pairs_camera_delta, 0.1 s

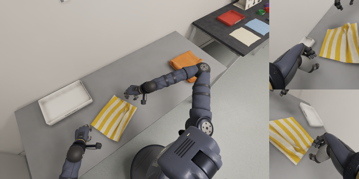R -25 63 960, -9 49 86, -96 -27 5, 31, tips 15 24 124, 21 70 125, 4 70 125, -12 70 121, -28 72 109. L -278 276 832, -2 40 92, 17 91 -39, 26, tips 15 -27 125, 21 -67 125, 4 -68 125, -13 -68 122, -27 -70 109. Base. Camera 1817, 0 -52 -86

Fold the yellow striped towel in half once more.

R: position x=+1 y=-2 z=+2 rotation rx=-0.2 ry=-1.1 rz=-0.5 grip=+6 thumb thumb_x=+0 thumb_y=-4 thumb_z=+0 index index_x=+0 index_y=+4 index_z=+0 middle middle_x=+0 middle_y=+5 middle_z=+0 ring ring_x=+0 ring_y=+5 ring_z=+0 little little_x=+0 little_y=+4 little_z=+0 | L: position x=+4 y=+1 z=+1 rotation rx=+0.1 ry=+0.0 rz=+0.0 thumb thumb_x=+0 thumb_y=+0 thumb_z=+0 index index_x=+0 index_y=-1 index_z=+0 middle middle_x=+0 middle_y=+0 middle_z=+0 ring ring_x=+1 ring_y=+0 ring_z=+0 little little_x=+0 little_y=+0 little_z=+0 | base forward=+0 left=+0 turn_left=+0.0
